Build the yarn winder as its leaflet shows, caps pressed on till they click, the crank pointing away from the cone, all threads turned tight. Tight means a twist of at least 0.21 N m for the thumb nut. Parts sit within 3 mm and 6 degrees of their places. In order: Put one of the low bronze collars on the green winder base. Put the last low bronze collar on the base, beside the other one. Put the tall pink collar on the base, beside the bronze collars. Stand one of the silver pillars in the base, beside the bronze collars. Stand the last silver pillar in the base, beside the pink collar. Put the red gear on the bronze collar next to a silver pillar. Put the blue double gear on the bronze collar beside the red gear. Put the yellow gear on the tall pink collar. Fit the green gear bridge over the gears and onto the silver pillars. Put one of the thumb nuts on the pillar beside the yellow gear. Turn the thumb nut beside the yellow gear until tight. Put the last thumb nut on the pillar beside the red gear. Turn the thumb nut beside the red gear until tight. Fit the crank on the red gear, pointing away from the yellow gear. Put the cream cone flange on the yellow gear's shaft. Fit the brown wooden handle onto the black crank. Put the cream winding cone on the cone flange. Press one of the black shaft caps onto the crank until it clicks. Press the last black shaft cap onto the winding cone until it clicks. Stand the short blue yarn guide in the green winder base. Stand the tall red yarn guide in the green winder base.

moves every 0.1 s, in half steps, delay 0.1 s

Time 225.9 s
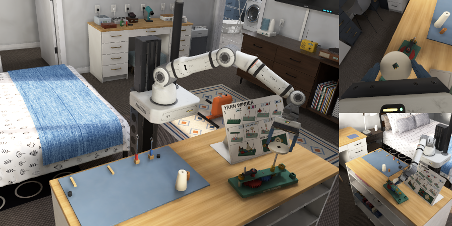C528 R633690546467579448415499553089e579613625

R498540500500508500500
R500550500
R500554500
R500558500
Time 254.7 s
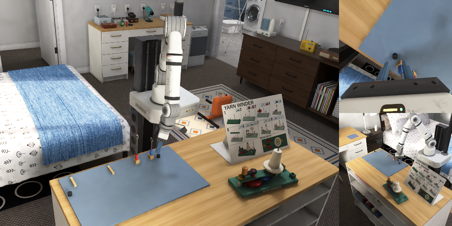C528 R501724578479598503490501401036e510582613

hold
R500512500
R500528502
R502542502
R502544500
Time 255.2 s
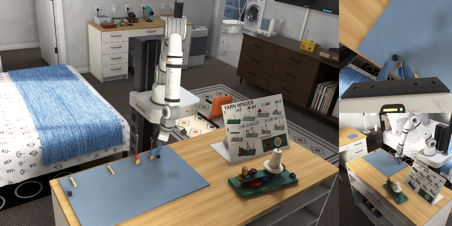C528 R501728578479598503489501401036e511583610

R500534500
R500522500
hold
R500504500
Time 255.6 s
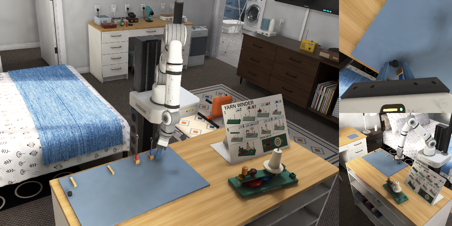C528 R501734578479598503489501401036e511588605

hold
hold
hold
R500498500500500500464
hold
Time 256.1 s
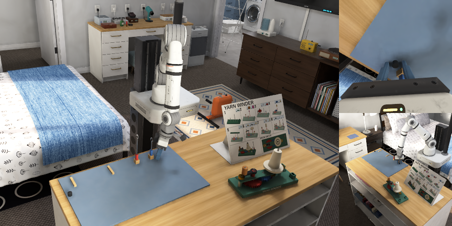C528 R501734578479598503489501401036e511589604

hold
hold
hold
hold
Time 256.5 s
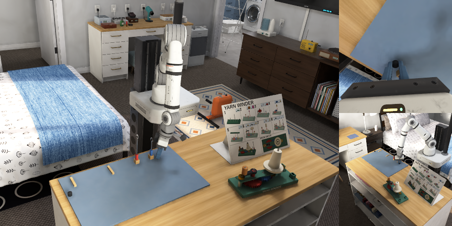C528 R501734578479598503489501401017e511589604

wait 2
R500490500
R502476500
R508460499
R517450495
